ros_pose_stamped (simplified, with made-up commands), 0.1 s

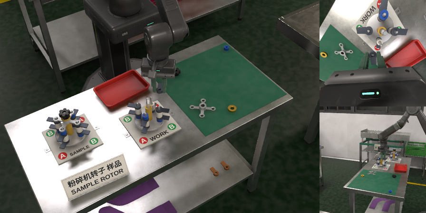R 600 -162 834, -1 1 -100, -63 -78 0, 22. Base. Camera 1450 -664 1802, -59 35 -73, 54 84 -3
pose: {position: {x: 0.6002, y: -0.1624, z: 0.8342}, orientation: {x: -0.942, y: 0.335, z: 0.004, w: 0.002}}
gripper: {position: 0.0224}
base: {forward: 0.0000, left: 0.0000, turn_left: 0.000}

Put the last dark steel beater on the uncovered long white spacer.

pose: {position: {x: 0.6018, y: -0.1932, z: 0.8403}, orientation: {x: -0.927, y: 0.376, z: 0.004, w: 0.002}}
gripper: {position: 0.0164}
